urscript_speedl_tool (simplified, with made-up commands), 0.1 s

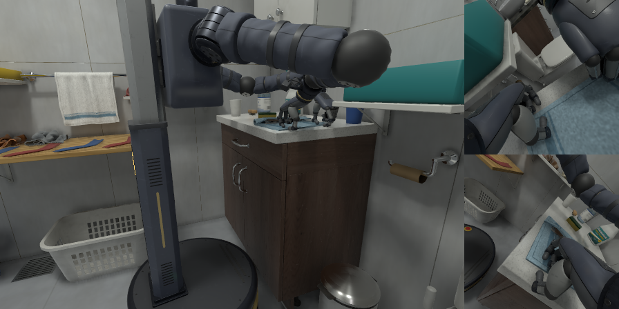R 202 141 855, -4 99 10, -39 -11 91, 14, tips 18 27 106, 17 68 108, 6 43 74, -10 41 66, -22 39 59. L 355 142 920, -4 99 10, -39 -11 91, 14, tips 17 -26 106, 17 -68 107, 6 -44 74, -10 -40 66, -21 -39 60. Base. Camera 1000, -1 26 97, 100 3 0

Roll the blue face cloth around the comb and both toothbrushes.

right: speedl(in_tool([0.000, -0.001, 0.010, 0.00, 0.00, 0.00]), a=5)
right: rq_move(219)
right: set_thumb([0.000, 0.000, 0.000])
right: set_index([0.000, 0.000, 0.000])
right: set_middle([0.000, 0.000, 0.000])
right: set_ring([0.000, 0.000, 0.000])
right: set_little([0.000, 0.000, 0.000])
left: speedl(in_tool([-0.002, -0.002, 0.012, 0.00, 0.00, 0.00]), a=5)
left: rq_move(216)
left: set_thumb([0.000, 0.000, 0.000])
left: set_index([0.000, 0.000, 0.000])
left: set_middle([0.000, 0.000, 0.000])
left: set_ring([0.000, 0.000, 0.000])
left: set_little([0.000, 0.000, 0.000])
set_base([0.000, 0.000, 0.00])
